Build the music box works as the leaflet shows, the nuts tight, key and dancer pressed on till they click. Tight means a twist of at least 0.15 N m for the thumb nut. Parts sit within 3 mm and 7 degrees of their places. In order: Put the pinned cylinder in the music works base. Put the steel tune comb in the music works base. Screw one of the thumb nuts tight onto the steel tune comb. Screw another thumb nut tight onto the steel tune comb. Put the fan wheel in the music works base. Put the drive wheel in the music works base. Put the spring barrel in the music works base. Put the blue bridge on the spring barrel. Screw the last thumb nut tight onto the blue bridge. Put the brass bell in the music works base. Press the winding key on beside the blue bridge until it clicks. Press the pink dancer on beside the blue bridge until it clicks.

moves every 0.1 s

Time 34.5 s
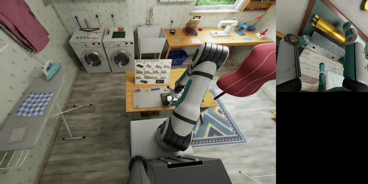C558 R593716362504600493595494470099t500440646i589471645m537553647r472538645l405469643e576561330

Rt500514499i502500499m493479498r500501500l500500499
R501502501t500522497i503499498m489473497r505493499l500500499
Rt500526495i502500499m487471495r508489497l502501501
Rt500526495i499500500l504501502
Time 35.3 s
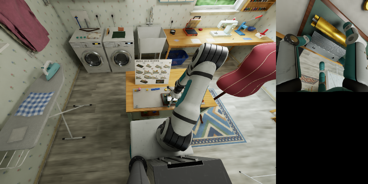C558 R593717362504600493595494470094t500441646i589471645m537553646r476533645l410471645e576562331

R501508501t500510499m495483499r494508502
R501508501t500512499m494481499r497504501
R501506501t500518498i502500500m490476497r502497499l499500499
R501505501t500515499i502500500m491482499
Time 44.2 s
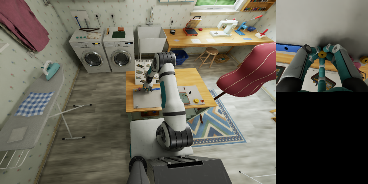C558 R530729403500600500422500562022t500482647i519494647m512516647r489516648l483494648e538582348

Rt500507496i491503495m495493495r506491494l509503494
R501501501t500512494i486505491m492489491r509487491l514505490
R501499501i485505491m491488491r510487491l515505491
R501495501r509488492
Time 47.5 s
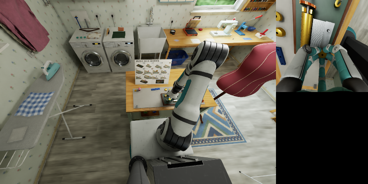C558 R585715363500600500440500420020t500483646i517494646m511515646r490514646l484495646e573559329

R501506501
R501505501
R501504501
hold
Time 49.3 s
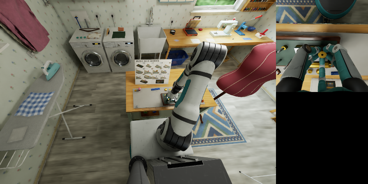C558 R585716363501600500443500582020t500482646i518493646m511515646r490515646l484494646e573560331

R501503502500552501500
R501503502500552501500
R501503502500553500500
R500503502500553500500
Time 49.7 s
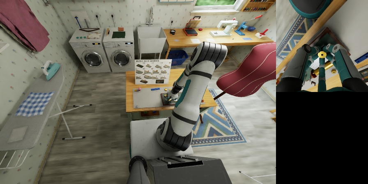C558 R585716363500600500518500598020t500482646i518493646m511515646r490514646l484494646e573560331

R500503502500552500500
R501503502500552500500
R501503503500553500500
R501503503501553500500i493502497m496496497l507502497
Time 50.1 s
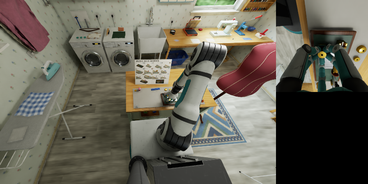C558 R585717363500600499582500557020t500482646i517494645m510515646r489515646l483493646e573560331

R501503503501553500500
R501503502500553500500
R501503503500552500500
R501503503500552500500
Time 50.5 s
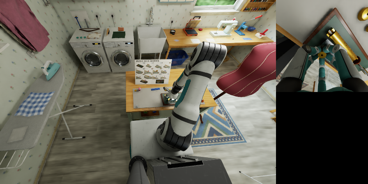C558 R585717363500600500598500482021t500482646i517494646m511515646r489515647l483494646e573560331

R502503502501553500500
R502503502501553500500
R502503502500553500500
R502503502500553500500t500505498i494501498m497495498r505494497l507502497
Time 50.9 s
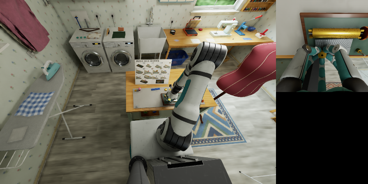C558 R585717363500600500556500417021t500483646i517494646m511516646r489515647l483494646e573560331

R502503502500552500500t500502499i497501499m499498499r502497499l503501499
R502503502500552500500t500499500i500500499m499500500r499500500l500499500
R502503502500539500500i501500500m500501500l499499500
R501503501500518500500t500499500r500501500
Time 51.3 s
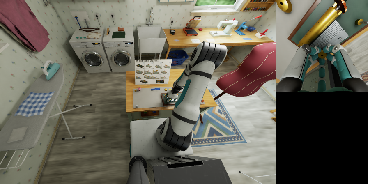C558 R585717363500600500488500401023t500482646i518494645m512516646r488516647l482494647e573560331

Rt500499500i501499500m500501499r500500499l499499499
Rt500498500i502499500m501502499r499501499l498499499
Rt500498500l498499500
R501501501500486500500r499501500
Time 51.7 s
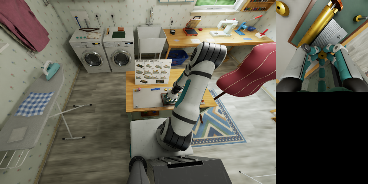C558 R585717363500600500484500401026t500480646i519493646m513518645r487517646l480493646e573560331

R501501501500465500500t500498500l499500500
R501501501500452500500i501500501m500500501l499500500
R501501502500448500500
R502501502500447500500
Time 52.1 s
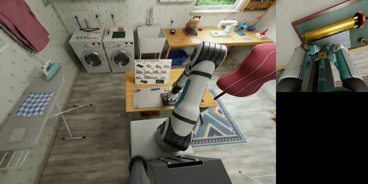C558 R585717363500600500546500411028t500478646i521493646m513519646r487518647l479493646e573560331

R502502501499447500500i501500500
R501502501499447500500
R501501501500448500500
R501501501500448500500
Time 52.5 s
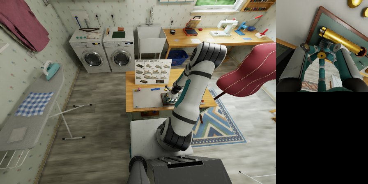C558 R585717363500600500596500470028t500478646i521493646m513518646r487518647l479493646e573560331

R501501501500447500500
R501501501500447500500
R501501501499448500500
R501502502499448500500
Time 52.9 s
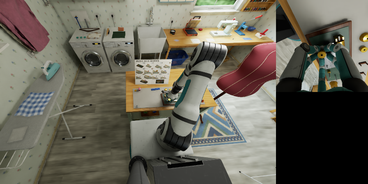C558 R585717363501600500588499547028t500478646i521493646m513518646r487518647l479493646e573560331

R501502502500447500500
R502501501500447501500
R502501501499448500500
R501501501500448500500
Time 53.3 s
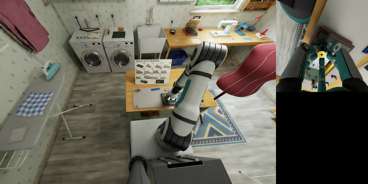C558 R585717363500600500529500596028t500478646i521493646m513518646r487518647l479493646e573560331

R500502501500447500500
R501501501500447500500
R502501501499447500500
R502501501499447500500
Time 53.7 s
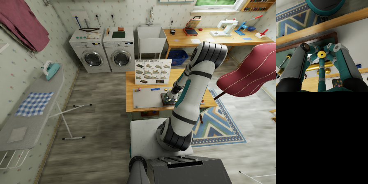C558 R585716363500600500452500588028t500478646i521493646m513518646r487518647l479493646e573560331

R501502502500448500500
R501502501500448500500
R501501501500447500500
R501501501500447500500
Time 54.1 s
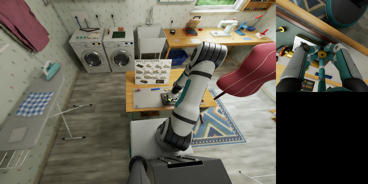C558 R585716363500600500404500527028t500478646i521493646m513518646r487518647l479493646e573560331

R501501501500448500500
R501501501500448500500
R501501501500447500500t500502500i498501500m499498500r502498500l502501500
R501502501500447500500t500504500i496501500m498496500r503496500l504501500
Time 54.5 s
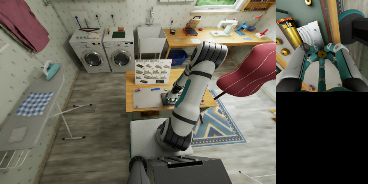C558 R585716363500600500413500451028t500478646i521493646m513518646r487517647l479493646e573560330

R501502501500454500500i496501500
R501501502500474500500t500504500i495501500m497496500r503496500l504501500
R502501502500492500500t500499500i499500500m501500500r501500500l504502500
Rm500500499l505502500
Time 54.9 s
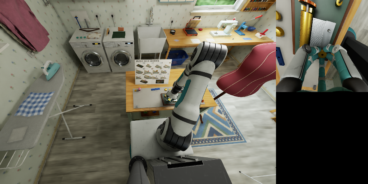C558 R585716363500600500441500419023t500481647i519494647m512517648r488515648l483494647e573560331

Rt500502499i496501498m498496498r503497498l502501499
R501502501500507500500t500506498i491503496m494492496r506492496l507502496
R501502501500526500500t500507497i490503495m493490495r507491494l508502494
R501501501500544500500t500504498i492503496m495493496r505493496l506502496
